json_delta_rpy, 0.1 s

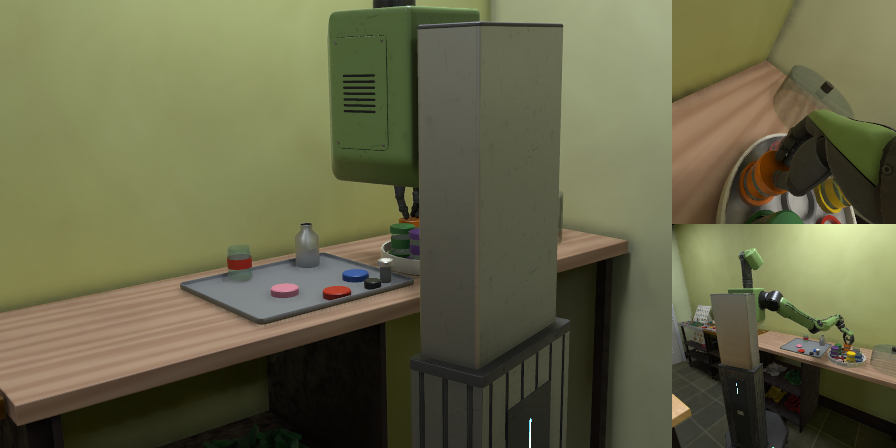R 473 -649 110, 0 0 -100, -22 -98 0, 13, tips 15 34 123, 23 62 125, 6 62 124, -10 40 65. Base. Camera -630 952 496, 63 -75 -21, -77 -64 -3

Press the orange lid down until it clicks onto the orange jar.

{"arm": {"position": {"x": -1.4, "y": 1.7, "z": 0.0}, "rotation": {"roll": -0.1, "pitch": 0.0, "yaw": 0.3}, "grip": 0.21}}
